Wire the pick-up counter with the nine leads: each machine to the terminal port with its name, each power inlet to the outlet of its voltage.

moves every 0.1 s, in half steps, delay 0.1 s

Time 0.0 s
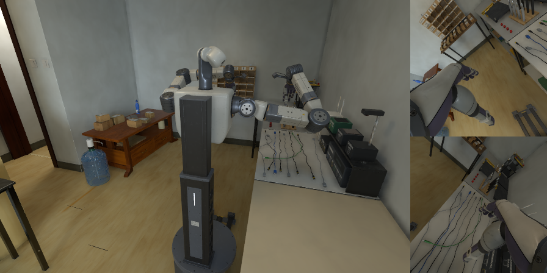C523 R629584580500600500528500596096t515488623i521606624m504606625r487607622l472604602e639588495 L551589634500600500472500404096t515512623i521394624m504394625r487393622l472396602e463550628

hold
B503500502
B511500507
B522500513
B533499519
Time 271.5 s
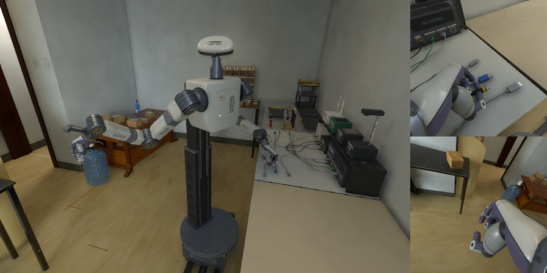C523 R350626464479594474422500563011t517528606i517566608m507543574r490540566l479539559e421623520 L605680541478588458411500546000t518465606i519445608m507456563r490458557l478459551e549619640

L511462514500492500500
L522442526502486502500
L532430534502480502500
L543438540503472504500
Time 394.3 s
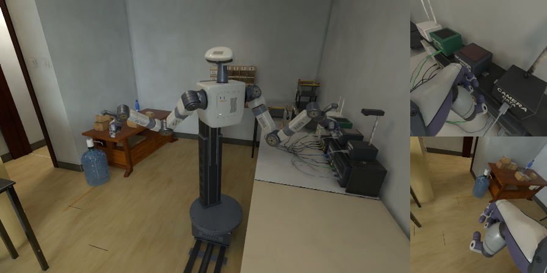C523 R346637564472594482445500583011t517528606i517566608m507543574r490540566l479539559e431634596 L696623533541581457428499430011t518471607i517434608m507456575r490460567l478461559e620646576

L543474599e535496552
L543478599e531496551
L535490603
L526504607
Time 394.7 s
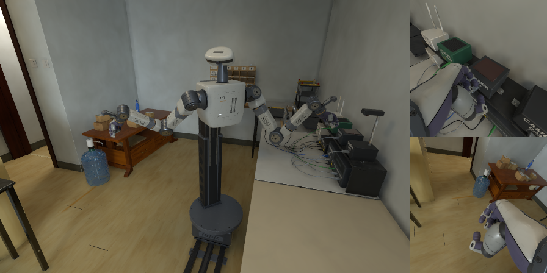C523 R346637564472594482445500583011t517528606i517566608m507543574r490540566l479539559e431634596 L704618554540581457428499430011t518472607i517434608m507456575r490460567l478461559e626646586

L516520609
L510528610
L508532611e472522565
L508532611e472520563
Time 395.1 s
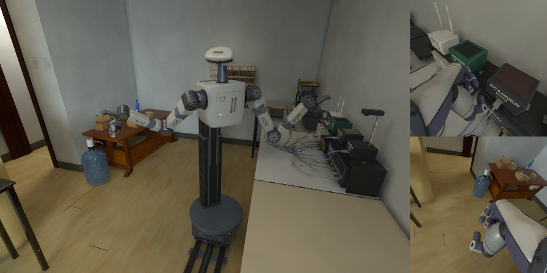C523 R346637564472594482445500583011t517528606i517566608m507543574r490540566l479539559e431634596 L708623579540581457428499430011t518472607i517434608m507456575r490460567l478461559e623650601

L508532611500498500500e471516557
L507530603500494500500
L504526591502484500500
L503524575502474502500
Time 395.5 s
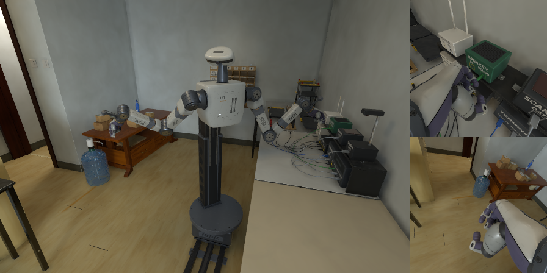C523 R346637564472594481445500583011t517528606i517566608m507543574r490540566l479539559e431634596 L709628598542580458430499429011t518472607i517434608m507456575r490460567l478461559e619653609

L503520563502466502500
L503518556503460504500
L503516555503458504500e502500498
L503518553502460502500e502500500
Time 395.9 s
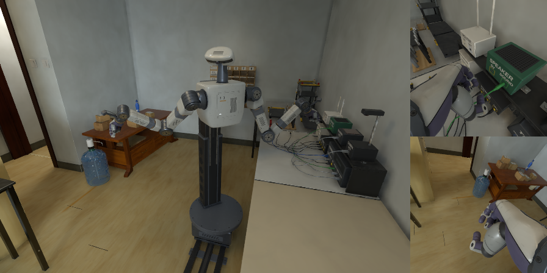C523 R346638564472594482445500583011t517528606i517566608m507543574r490540566l479539559e431634596 L710633613550582472453499412011t518472607i517434608m507456575r490460567l478461559e616654610

L503518555502460502500
L503516555501460504500
L505516554501460504500
L505516554503460504500
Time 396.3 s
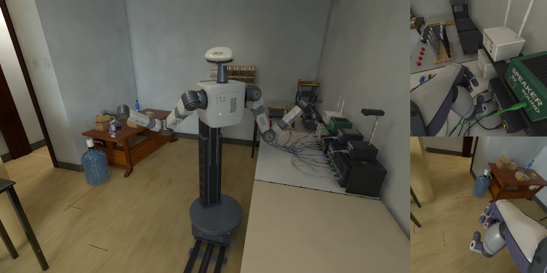C523 R346638564472594482445500583011t517528606i517566608m507543574r490540566l479539559e431634596 L711636624554583485475499403011t518472607i517434608m507456575r490460567l478461559e617653609

L503518555502460502500
L503516555500460502500e518490500
L505518554500460502500e523488501
L503518556501458504500e525486501
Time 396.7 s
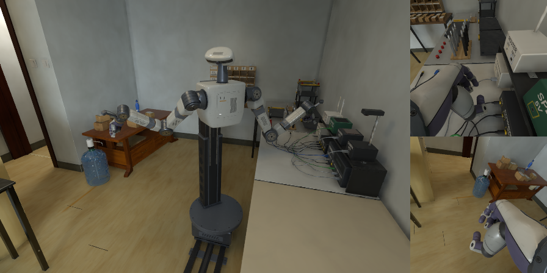C523 R346638564472594482445500583011t517528606i517566608m507543574r490540566l479539559e431634596 L711639636554584501504499400011t518472607i517434608m507456575r490460567l478461559e620652608

L499526557501460504500
L496534558499460504500
L490542559498460502500
L488544560500460502500
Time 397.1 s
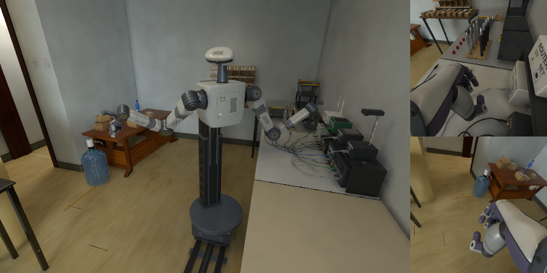C523 R346637564472594482445500583011t517528606i517566608m507543574r490540566l479539559e431634596 L710647650549585518535499406011t518472607i517434608m507456575r490460567l478461559e625649608

L486546562500460502500
L488546562498460502500e517488513
L488548562498460502500
L486548562499460504500
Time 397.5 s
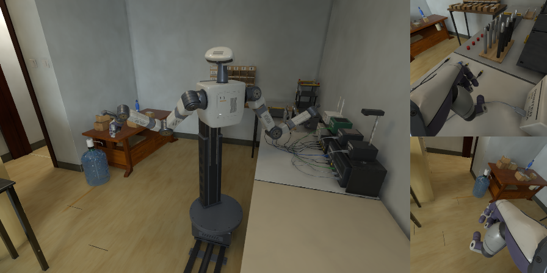C523 R346637564472594482445500583011t517528606i517566608m507543574r490540566l479539559e431634596 L707656663541586530560499420011t518472607i517434608m507456575r490460567l478461559e629647610

L486546562498460502500
L486546562498460502500
L488546562498462502500
L489548564498460502500
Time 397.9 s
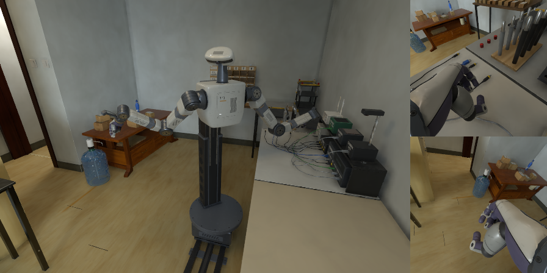C523 R346638564472594482445500583011t517528606i517566608m507543574r490540566l479539559e431634596 L704665675531587538578500438011t518472607i517434608m507456575r490460567l478461559e633643612

L489546564498460500500
L488544560498462500500
L490536549498470500500
L493526534498478502500
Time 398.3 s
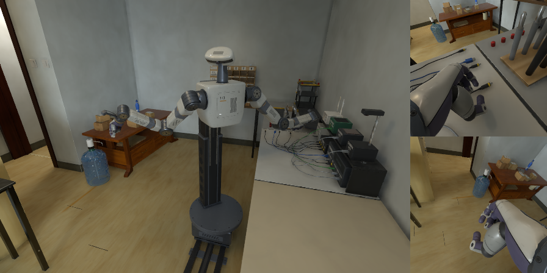C523 R346637564472594482445500583011t517528606i517566608m507543574r490540566l479539559e431634596 L702674687519588544592500461011t518472607i517434608m507456575r490460567l478461559e641635619

L495514517498488500500
hold
L500500500500500500500
hold
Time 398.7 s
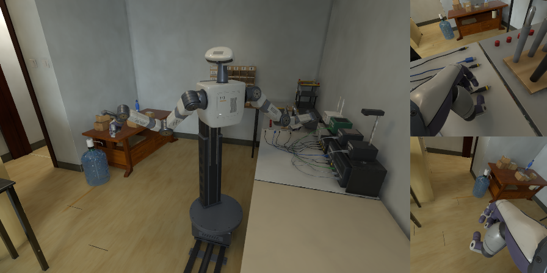C523 R346637564472594482445500583011t517528606i517566608m507543574r490540566l479539559e431634596 L701677691515588544595500468011t518472607i517434608m507456575r490460567l478461559e645630624

hold
hold
L495508505
L488518511500498500500
L483530518
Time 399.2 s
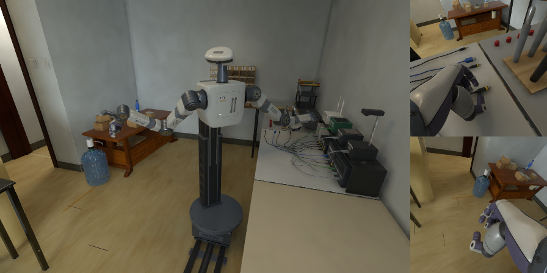C523 R346638564472594482445500583011t517528606i517566608m507543574r490540566l479539559e431634596 L700678692515588545595500469011t518472607i517434608m507456575r490460567l478461559e644630624

L480534522500498500500
L485534517500498500500
L490528510
L496520503
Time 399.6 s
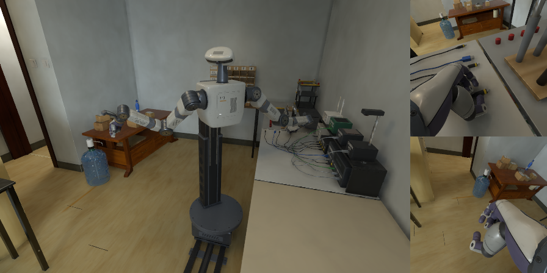C523 R346637564472594482445500583011t517528606i517566608m507543574r490540566l479539559e431634596 L697684695514588545595500470011t518472607i517434608m507456575r490460567l478461559e643630626

L498518500
L500514500
L500510502
hold
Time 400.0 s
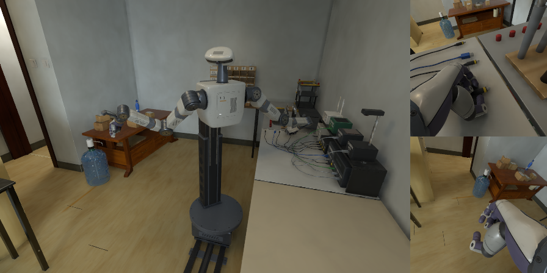C523 R346638564472594482445500583011t517528606i517566608m507543574r490540566l479539559e431634596 L696688695514588545595500470011t518472606i517434608m507456575r490460567l478461559e643630627

L500502500
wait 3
L500504500t500495500i501505500
hold
Li500505500
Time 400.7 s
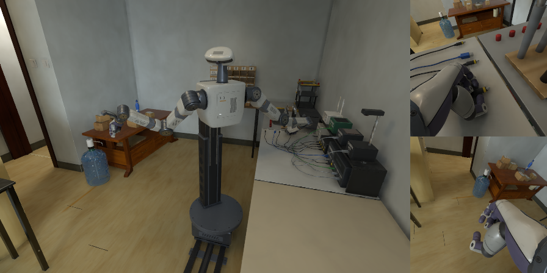C523 R346638564472594482445500583011t517528606i517566608m507543574r490540566l479539559e431634596 L697688695514588545595500470008t518470606i518437608m507456575r490460567l478461559e643630628

Li500505500
Li500505500
Lt499498500i500505500
Li500500501
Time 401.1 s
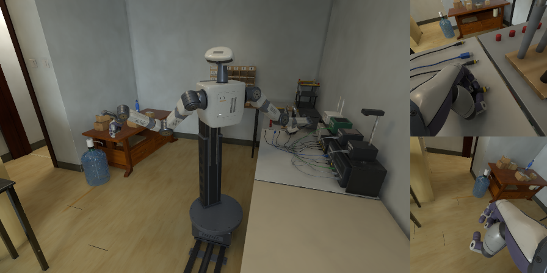C523 R346638564472594482445500583011t517528606i517566608m507543574r490540566l479539559e431634596 L696688695514588545595500470002t518467606i518443608m507456575r490460567l478461559e643630628

Lt501489494i502511494m500500498r500500498l500500499
Lt503477485i505521484m500500497r500500497l501500497
Lt504470477i507527475m500500497r500500497
Lm500500497r500500497l501499497
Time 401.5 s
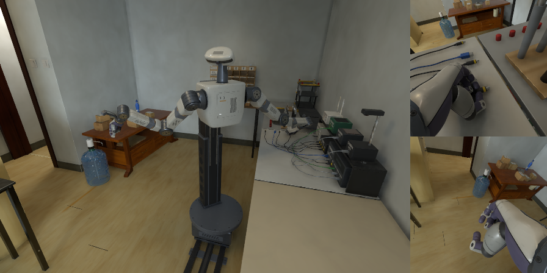C523 R346638564472594482445500583011t517528606i517566608m507543574r490540566l479539559e431634596 L696688695514588545595500470000t518464605i519444607m507456572r490460564l479461557e643630628

L502500500t504470476i507528475m500500497r500500497
L500496500m500500497r500500497l500500498
L500486500t505471477m500500497r500500497l500500498
L500474502t504475481i507528478m500500497r500500497l500500498
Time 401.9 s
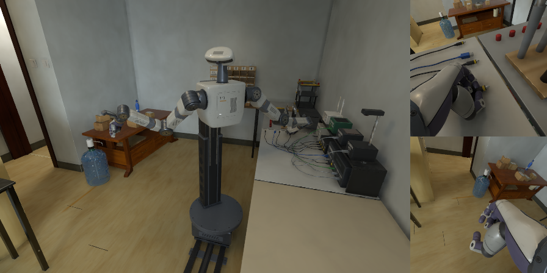C523 R346637564472594482445500583011t517528606i517566608m507543574r490540566l479539559e431634596 L696687695514588545595500470000t518462605i518443607m507456569r490460561l479460555e643630628

L500464502t503478484i506525481m500500497l500499498
L500464500t502482488i505522485m500500497r500499497l500499498
L500478498t501486491i504519488m500500497l500499498
L500492500t501487492i503517490m500500497r500499498l500499498
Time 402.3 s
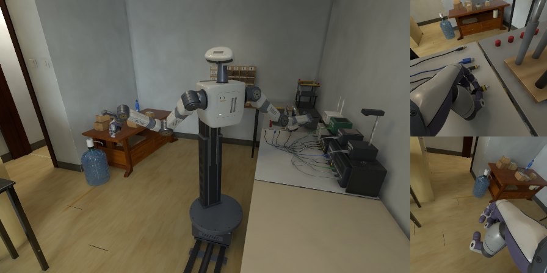C523 R346638564472594482445500583011t517528606i517566608m507543574r490540566l479539559e431634596 L697681695514588545595500470000t518463606i518443608m507456565r490460557l478459552e643631626

hold
Li503516490m500499499r499498499
hold
hold
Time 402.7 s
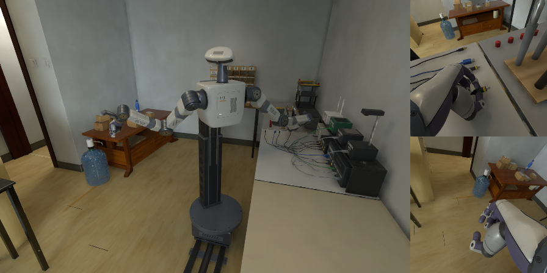C523 R346637564472594482445500583011t517528606i517566608m507543574r490540566l479539559e431634596 L697681695514588545595500470000t518464606i519444608m507455562r490458556l478458550e643631626

hold
L505492497498506500500
L511482496498516500500
L516468491498526500500
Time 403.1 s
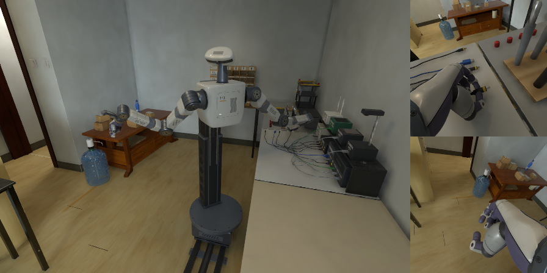C523 R346637564472594482445500583011t517528606i517566608m507543574r490540566l479539559e431634596 L698679695516589543594500465000t518464606i519444608m507455562r490458556l478458550e642632625

L520460490498534500500
L524456489496540503500
L524460489496540503500
L524470489496540503500
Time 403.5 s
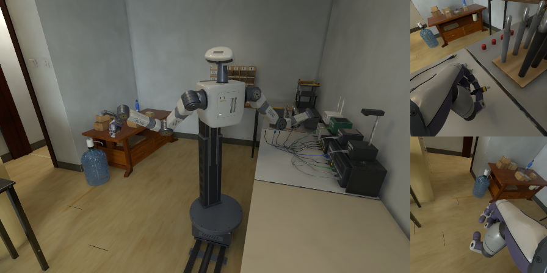C523 R346638564472594482445500583011t517528606i517566608m507543574r490540566l479539559e431634596 L702671693524590537584500445000t518464606i519444608m507455562r490458556l478458550e639636623

L526482488496540503500
L526490488498540502500
L526494488498540502500
L524496489498540502500
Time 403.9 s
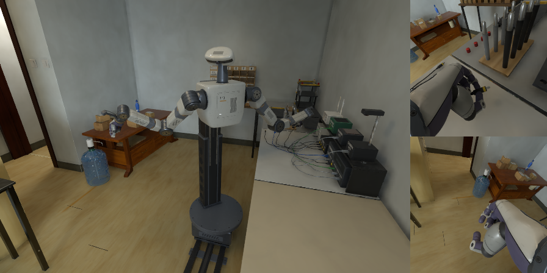C523 R346637564472594482445500583011t517528606i517566608m507543574r490540566l479539559e431634596 L708668690533591526562500422000t518464606i519444608m507455562r490458556l478458550e634641622

L526496488498540502500
L527496490498540502500
L527496490496540503500
L526498488498540502500
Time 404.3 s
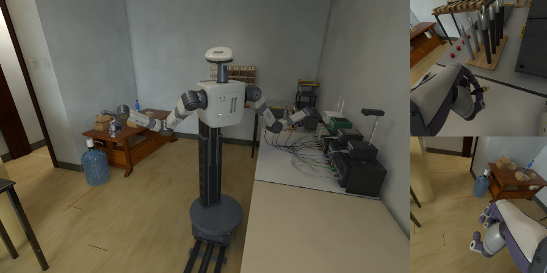C523 R346637564472594482445500583011t517528606i517566608m507543574r490540566l479539559e431634596 L713667687536592516541500409000t518464606i519444608m507455562r490458556l478458550e632642623

L526498488498540502500
L526506488499540504500e486504519
L529514490499540504500
L529528490501540504500
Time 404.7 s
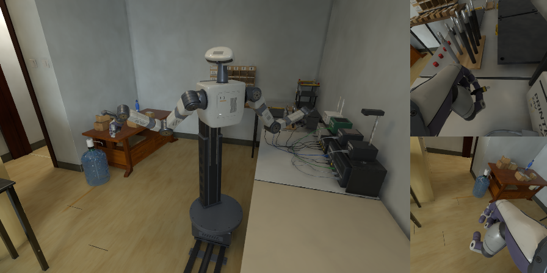C523 R346637564472594482445500583011t517528606i517566608m507543574r490540566l479539559e431634596 L719668685536593505513500401000t518464606i519444608m507455562r490458556l478458550e629643626

L529534490500538502500t503485491i503515490r500499500
L528538488498536502500t503482489i504518487
L532536487498534502500t504479486i505521484
L540534486500524502500t504476483i506523481
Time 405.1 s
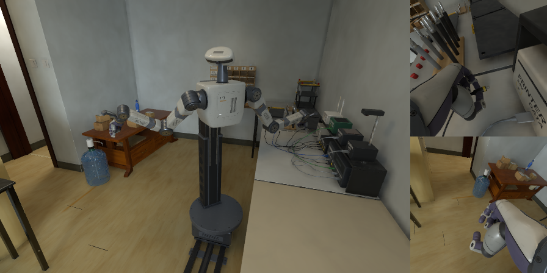C523 R346638564472594482445500583011t517528606i517566608m507543574r490540566l479539559e431634596 L725675682534594495487500401000t518464606i519444608m507455562r490457556l478458550e628643629

L548530484500514500500t504473480i507525478
L548524484t504471477i507527475
L542514487t504470476i508528474
L531504492t503472478i507527475
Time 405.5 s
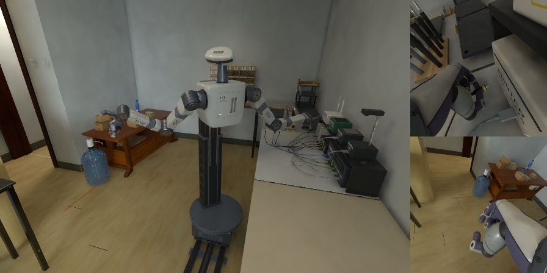C523 R346637564472594482445500583011t517528606i517566608m507543574r490540566l479539559e431634596 L735681679533594492478499403000t520463605i519444608m507455562r490457556l478458550e634638630

L519500494t502476482i506525479m500499499r500499499l500499500
Lt502480486i506522483m500499498r500499498l500499499
L502500500t501483490i504519487
Lt500487493i503516490
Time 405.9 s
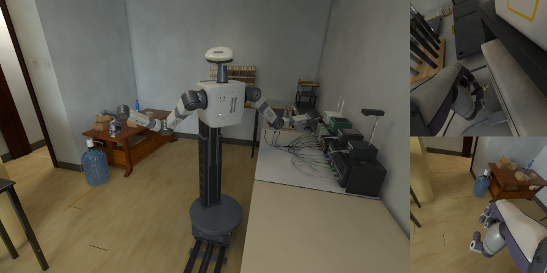C523 R346638564472594482445500583011t517528606i517566608m507543574r490540566l479539559e431634596 L737681678533594492478499402000t520463606i519444608m507454561r490456555l478457550e637636630

Lt500486492m500500501
Lr500500501l500501501
hold
L502500500502504502500
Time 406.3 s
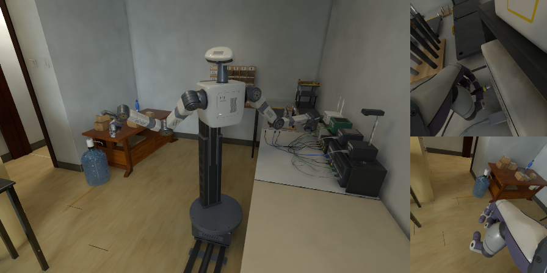C523 R346637564472594482445500583011t517528606i517566608m507543574r490540566l479539559e431634596 L737681678533594492478500402000t519464606i519444608m507454562r490456555l478458550e637636630

L504500499503508505500
L508500498503510505500
L510500498501506504500
L509500496
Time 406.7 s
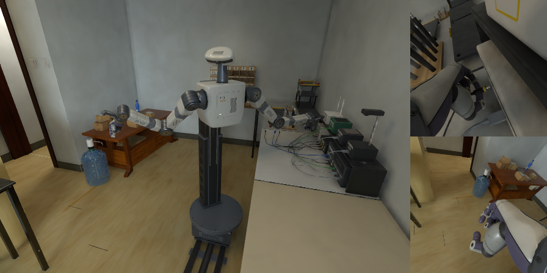C523 R346638564472594482445500583011t517528606i517566608m507543574r490540566l479539559e431634596 L739681678530595492473500404000t518464606i519444608m507454562r490456555l477458550e638634631

L509498496
L505500497
L506500499t502484491i503517488m500501501
Lt503480488i504520485l501500501
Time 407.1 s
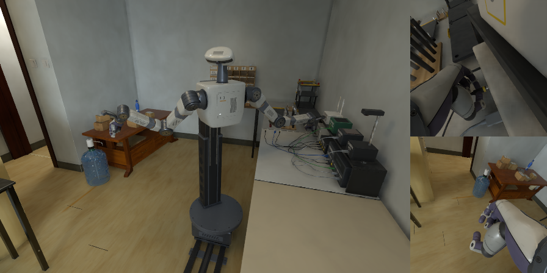C523 R346638564472594482445500583011t517528606i517566608m507543574r490540566l479539559e431634596 L740681677529595492473500404000t518464606i519444608m507454562r490456555l477458550e639633631

Lt504477485i505522482
Lt505475482i506524480
Lt506471477i508527475
L506500499t506470475i508528473
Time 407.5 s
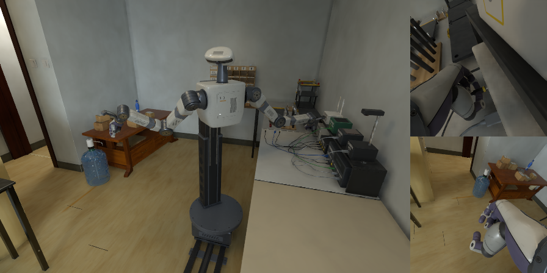C523 R346638564472594482445500583011t517528606i517566608m507543574r490540566l479539559e431634596 L740681677529595492473500404000t518464606i519444608m507455563r490456556l478458551e639633631

L509500496t506470476
L513498495
L516496497
L515496495
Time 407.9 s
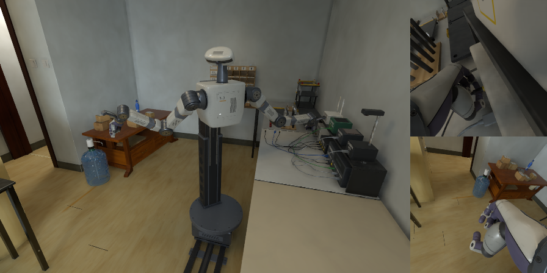C523 R346638564472594482445500583011t517528606i517566608m507543574r490540566l479539559e431634596 L741681677529595492473500404000t518463606i519444608m507455563r490456556l478458551e640632631

L517496494
hold
hold
L512494498
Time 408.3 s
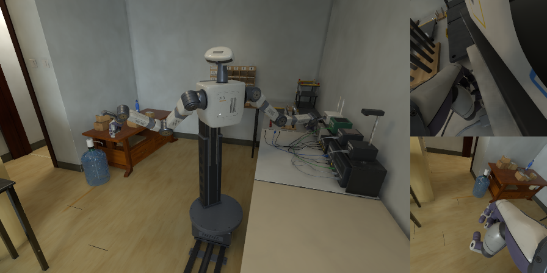C523 R346638564472594482445500583011t517528606i517566608m507543574r490540566l479539559e431634596 L742681676529595492473500404000t518463606i518443608m507455563r490456556l478458551e641631631

L514492497
hold
hold
L510492498
L504494501
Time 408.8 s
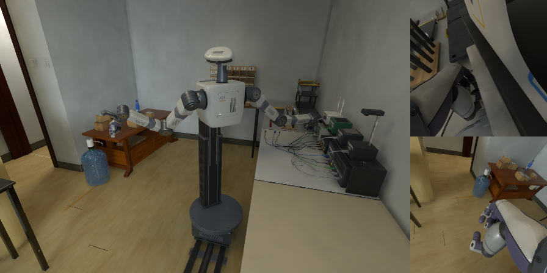C523 R345638564472594482445500583011t517528606i517566608m507543574r490540566l479539559e431634596 L742681676529595492473500404000t517463606i518443608m507455563r490456556l478458551e642630630

L500494502
L496496503
L496496503
hold
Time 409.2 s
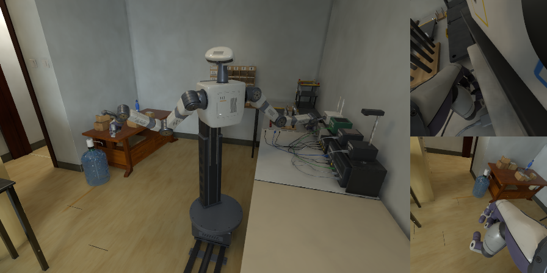C523 R346637564472594482445500583011t517528606i517566608m507543574r490540566l479539559e431634596 L741681676529595492472500404000t519463606i518443608m507455563r490456556l478458551e640632630

hold
Lt502484490i504518488
Lt499500500i500501500
Lt500502500i500498500
Lt500503500i499496500
L498500500t500508500i499491499m500501503r500501502l500501501
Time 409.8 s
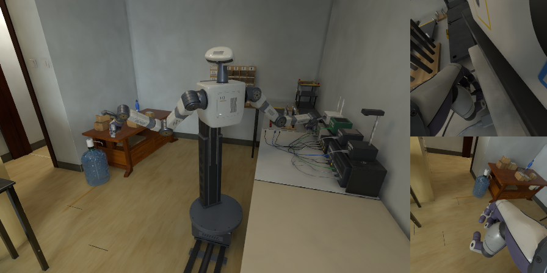C523 R346637564472594482445500583011t517528606i517566608m507543574r490540566l479539559e431634596 L741681677530595492473500404001t518465607i518443609m507455563r490456556l478458551e640632631

Lt499509501m500501506r500503504l501503503
Lt499505500r500504505l500501504
Lt499500499i500499500m499500506r500500505l500501503
Lm499500506r500500503l500500502
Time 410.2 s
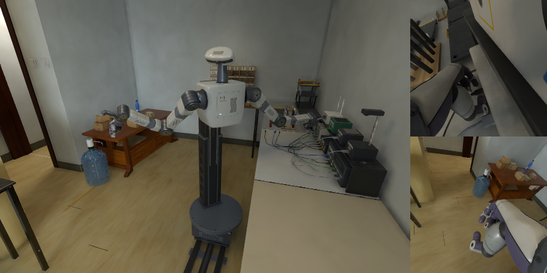C523 R346637564472594482445500583011t517528606i517566608m507543574r490540566l479539559e431634596 L741681677530595492473500404013t518474607i517434608m507456568r490459559l478460554e640632631

Lr500500502l500500503
Lr500500502
Lm500500501r500500502l500500503
L500498500r500500502l501500502
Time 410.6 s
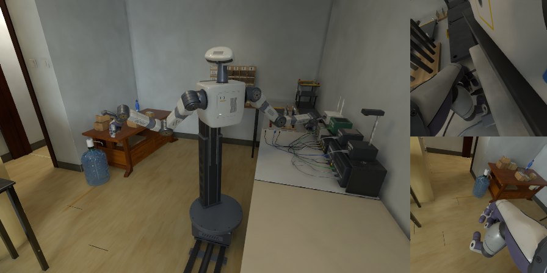C523 R346638564472594482445500583011t517528606i517566608m507543574r490540566l479539559e431634596 L741681677530595492473500404012t517472606i518434608m506457573r490459563l478460557e640632631

L498496500r500500502
L496490501l501500501
L490480502r500501501
L483470506
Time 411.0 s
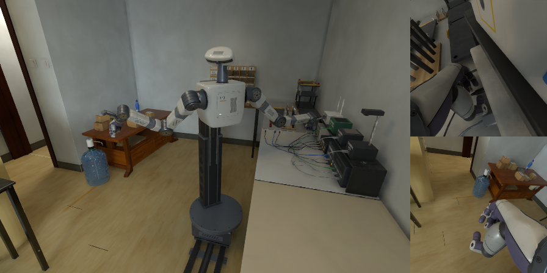C523 R346637564472594482445500583011t517528606i517566608m507543574r490540566l479539559e431634596 L741679677530595492473500404011t517472606i518434608m506457574r490459566l479460559e639633631

L471462508
L467462509
L471468508
L483480506
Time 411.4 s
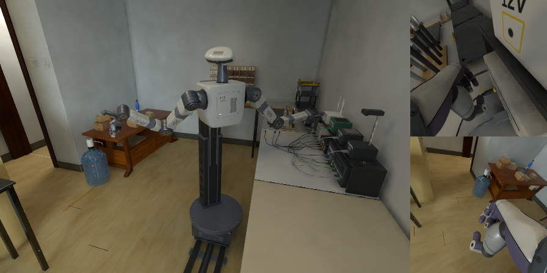C523 R346637564472594482445500583011t517528606i517566608m507543574r490540566l479539559e431634596 L736673678530595492473500404011t517472606i518434608m506457574r490460566l479460560e635636631

hold
hold
L500500502
hold
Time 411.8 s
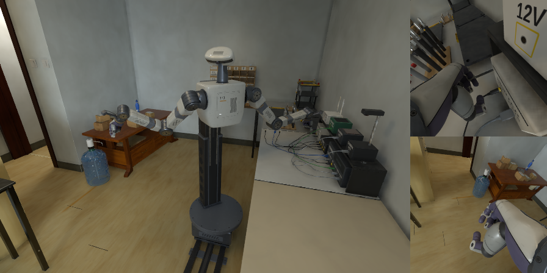C523 R346637564472594482445500583011t517528606i517566608m507543574r490540566l479539559e431634596 L733670679530595492473500404011t517472606i518434608m506457574r490460566l479460560e634638631

hold
hold
R500496500 L500496500
R500484500e500484500 L500484500e499484504
R500468500e500468500 L500468500e499466504
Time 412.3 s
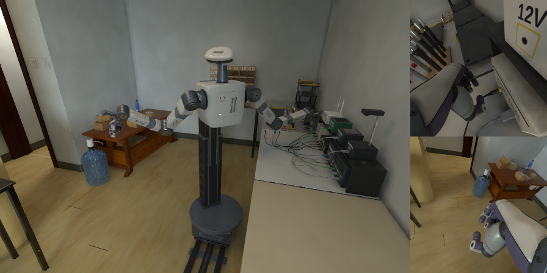C523 R346637564472594482445500583011t517528606i517566608m507543574r490540566l479539559e431634596 L733670679530595492473500404011t517472606i518434608m506457574r490460566l479460560e634637632

R500452500e500454500 L500452500e498454502
R500446500e496452499 L500446498e500452500
R500446500e496452499 L500446500e502452500
R500454500e498454500 L500454500e500454500
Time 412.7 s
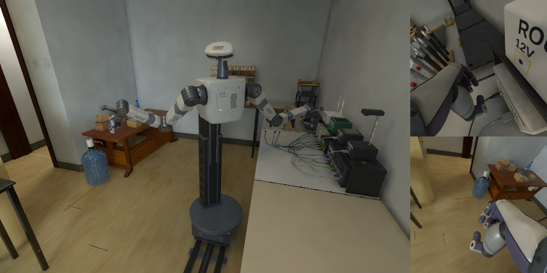C523 R346627564472594482445500583011t517528606i517566608m507543574r490540566l479539559e430623595 L733660679530595492473500404011t517472606i518434608m506457574r490460566l479460560e634627632

R500456500e500454500 L500458500e500456500
R500456500e500456500 L500458500e500456500
R500460500e502458500 L500460500e500456500
R500472500e506462501 L500470500e498460500
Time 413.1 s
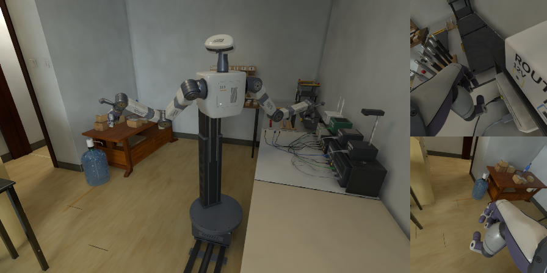C523 R346619564472594482445500583011t517528606i517566608m507543574r490540566l479539559e430616596 L733652679530595492473500404011t517472606i518434608m506457574r490460566l479460560e634620632

hold
R500498500
hold
hold
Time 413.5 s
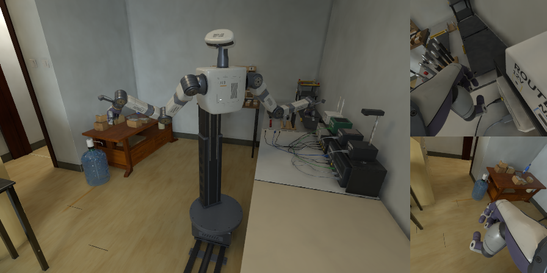C523 R346616564472594482445500583011t517528606i517566608m507543574r490540566l479539559e431612596 L733648679530595492473500404011t517472606i518434608m506457574r490460566l479460560e634615632

hold
hold
L492500502500494500500
L481502506500486500500
L466506511500474498500
